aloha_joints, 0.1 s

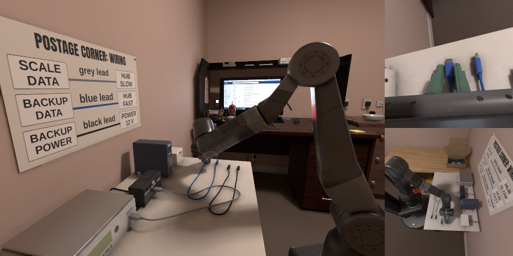R joints 30 28 96 -50 56 118, 402 -405 19, -16 -64 -75, -89 42 -17, 18. Torso joints 180. Camera 551 382 334, -11 -97 -21, -99 12 -2
[0.516, 0.483, 1.668, -0.877, 0.976, 2.062, 0.16, 0.180]

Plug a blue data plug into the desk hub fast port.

[0.504, 0.525, 1.594, -0.816, 1.090, 1.938, 0.16, 0.180]
